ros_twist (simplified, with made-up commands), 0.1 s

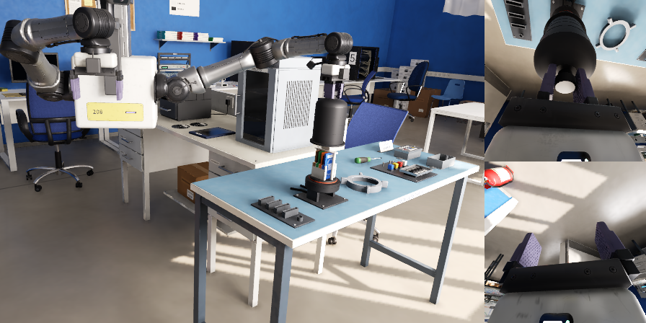R 590 31 418, 0 0 -100, 0 100 0, 94. L 326 776 399, 0 0 -100, -50 87 0, 31. Base. Camera 1657 226 575, -94 17 -30, 16 99 5

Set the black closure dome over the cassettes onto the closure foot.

right_twist: {linear: {x: 0.000, y: 0.000, z: 0.000}, angular: {x: 0.00, y: 0.00, z: 0.00}}
right_gripper: {position: 0.094}
left_twist: {linear: {x: -0.010, y: -0.002, z: -0.059}, angular: {x: 0.00, y: 0.00, z: 0.00}}
left_gripper: {position: 0.001}
cmd_vel: {linear: {x: 0.000, y: 0.000}, angular: {z: 0.00}}
